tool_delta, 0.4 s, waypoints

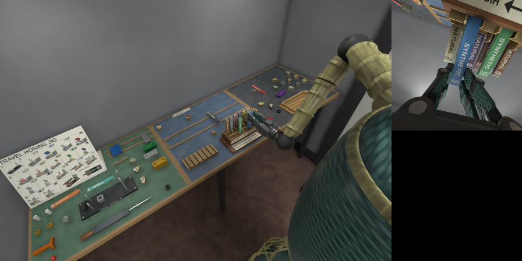R 242 781 856, -53 -6 85, -85 0 -53, 24. Base. Camera 954, -8 71 70, 99 11 0

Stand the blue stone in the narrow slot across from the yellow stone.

R509500502500502500492 B500500500
